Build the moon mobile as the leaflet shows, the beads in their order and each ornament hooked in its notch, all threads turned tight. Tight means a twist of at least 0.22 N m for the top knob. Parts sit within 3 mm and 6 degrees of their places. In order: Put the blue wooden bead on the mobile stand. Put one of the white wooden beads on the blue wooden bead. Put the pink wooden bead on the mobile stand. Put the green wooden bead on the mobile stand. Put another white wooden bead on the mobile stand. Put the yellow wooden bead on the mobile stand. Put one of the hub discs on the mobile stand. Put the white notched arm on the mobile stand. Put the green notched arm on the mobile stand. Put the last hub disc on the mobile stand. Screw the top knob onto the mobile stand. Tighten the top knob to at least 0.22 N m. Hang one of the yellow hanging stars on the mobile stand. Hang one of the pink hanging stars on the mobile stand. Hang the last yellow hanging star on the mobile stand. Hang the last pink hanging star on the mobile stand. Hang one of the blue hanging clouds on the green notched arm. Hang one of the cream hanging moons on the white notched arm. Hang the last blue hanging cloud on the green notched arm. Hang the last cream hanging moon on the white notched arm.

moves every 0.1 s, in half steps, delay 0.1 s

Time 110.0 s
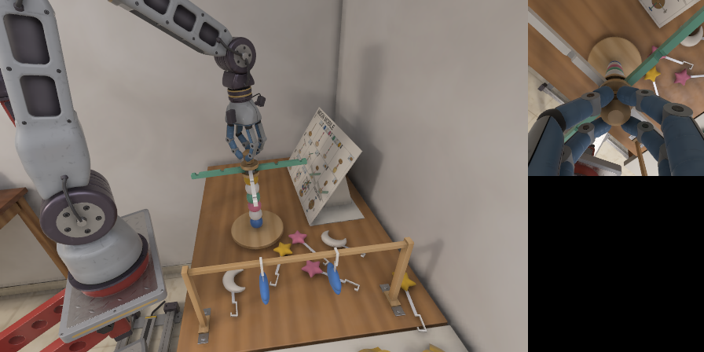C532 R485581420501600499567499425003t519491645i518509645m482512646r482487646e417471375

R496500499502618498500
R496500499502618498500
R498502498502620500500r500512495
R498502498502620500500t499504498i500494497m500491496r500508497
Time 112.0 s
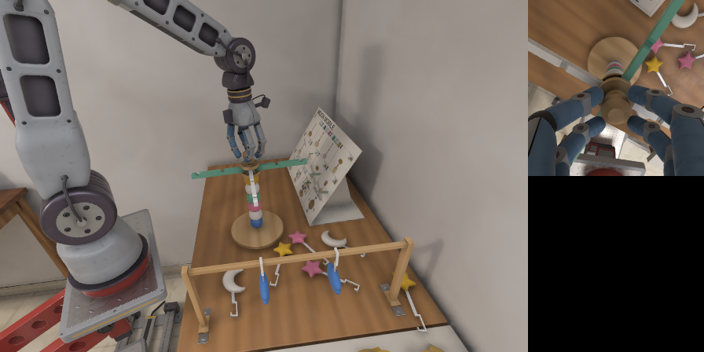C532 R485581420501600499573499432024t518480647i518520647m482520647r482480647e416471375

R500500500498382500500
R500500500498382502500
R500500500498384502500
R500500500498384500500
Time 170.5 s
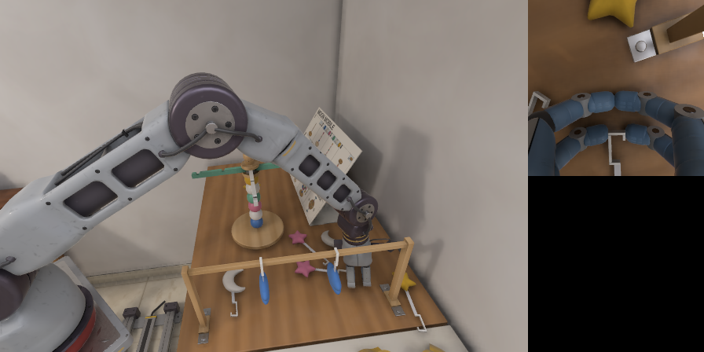C532 R554654371514599498479501402000t519493632i518506632m482516630r482485631e479528352

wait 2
Ri500498499m500499500
Rr500501500
Rt500498500i500502500m500500501r500499500
Rt500493500i500510500m500502500r500497500
Rt500489501i500514500m500504500r500495500
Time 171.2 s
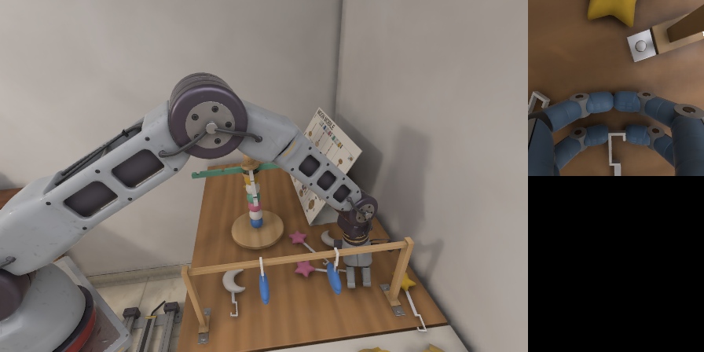C532 R554654371514599498479501402000t519491631i518505631m482516630r482485630e479528352

Rt500491500i500513500
hold
Rm500502501
Ri500501500m500502501
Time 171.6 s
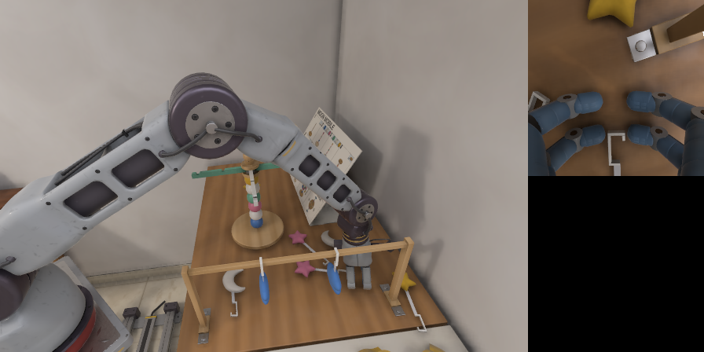C532 R554654371514599498479501402023t519480631i518519631m482519630r482481630e479528352

hold
hold
Rm500502501
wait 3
R500500500t500502500i500498500m500500501r500501500
R500498500t500505500i500495500m500496500r500505500
Rt500505500
Rt500504500i500495500m500495500r500505500
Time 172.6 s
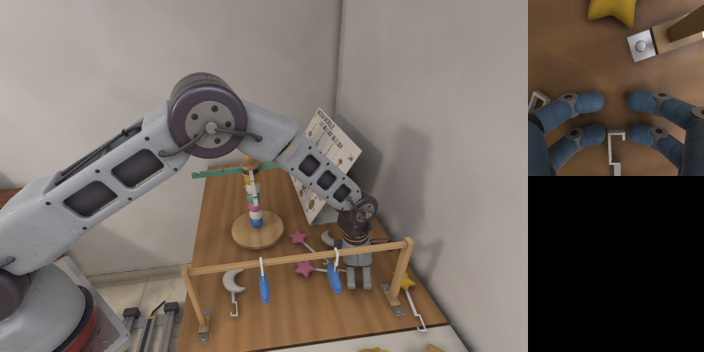C532 R554654371514599498479501402019t519483631i518517631m482518630r482482630e479528352

Rt500503500i500495500m500495500r500505500
Rt500503500i500495500m500498500r500502500
Rt500503500i500495500m500501500r500499500
Rt500503500i500495500
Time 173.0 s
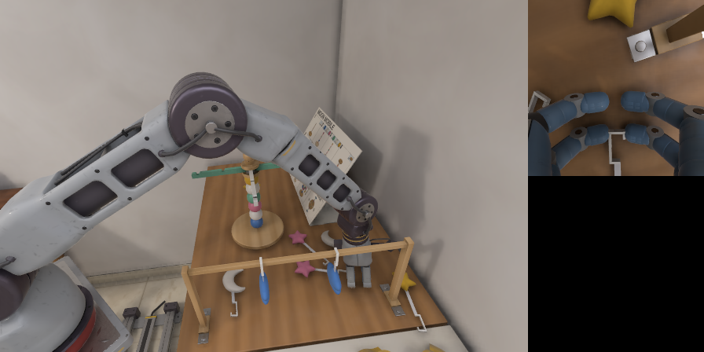C532 R554654371514599498479501402008t519487631i518511631m482516631r482485631e479528352

Rt500503500i500495500
Rt500504500i500495500
Rt500504500i500496500
Rt500504500
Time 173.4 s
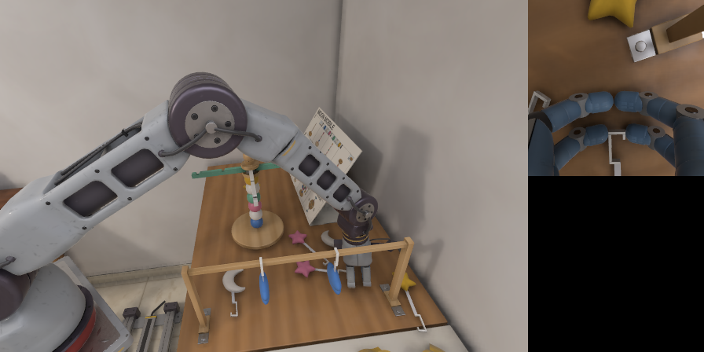C532 R554654371514599498479501402000t519492631i518506631m482517631r482484631e479528352

Rt500504500
Rt500499499m500499499r500501499
Rt500500499i500497498m500498499r500502499
Rt500501499i500498499m500498500r500501500
Rm500500501r500500501
Rt500500499i500498499m500499500r500501500
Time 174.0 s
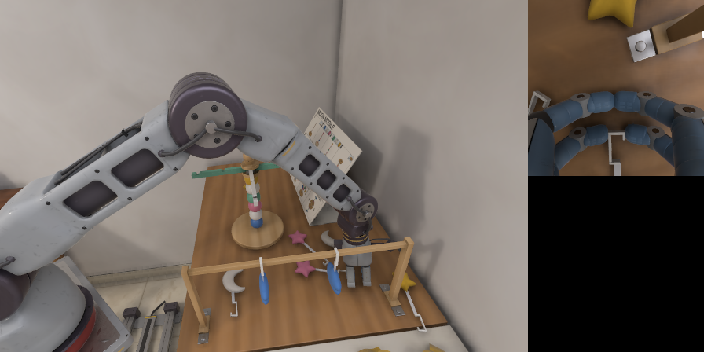C532 R554654371514599498479501402000t519492631i518505631m482516631r482484631e479528352

Rm500499499
Rt500500499i500497499r500502499
hold
Ri500498499
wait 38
R500490500
R498480500
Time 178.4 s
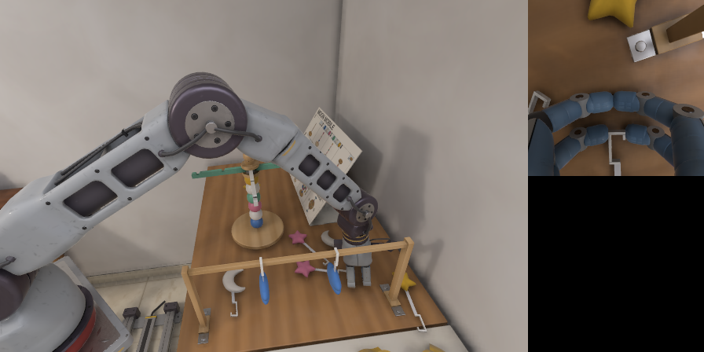C532 R554654371514599498479501402000t519491630i518504631m482516630r482485631e478528352

R494460501500500498500
R490442502499500494500
R484422503498500490500
R478412505497500486500
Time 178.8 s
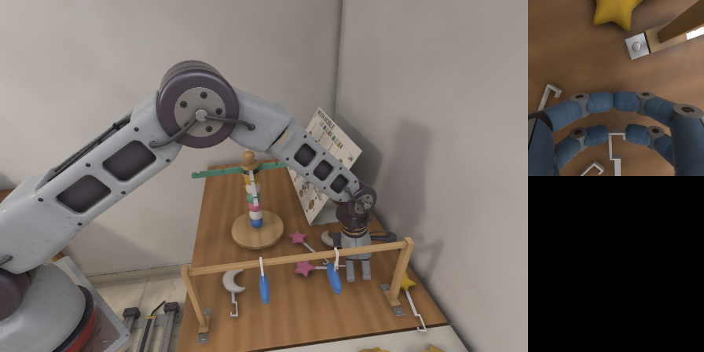C532 R553646371516599497479501402000t519491630i518504631m482516630r482485631e475522351

R475406505497500486500
R475408505495500487500
R475414505495500487500
R477420507497500486500
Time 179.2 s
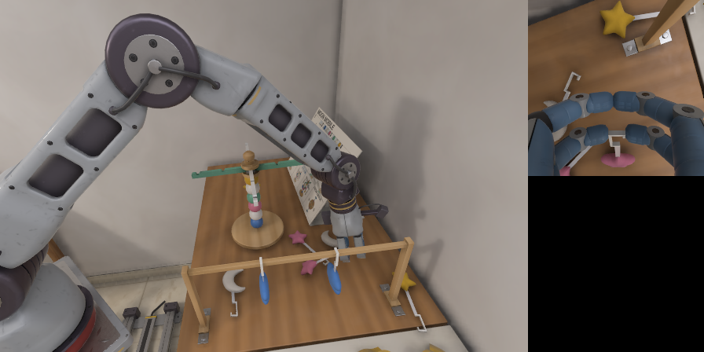C532 R548628372526597495479501402000t519491630i518504631m482516630r482485631e464507351

R482438504498502490500
R488460503497502495500
R494482501
hold
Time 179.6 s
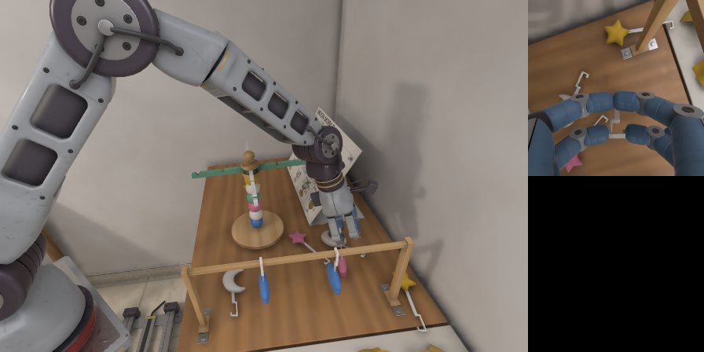C532 R544615373533594493479500402000t519491630i518504631m482516630r482485631e455497350

hold
hold
hold
hold
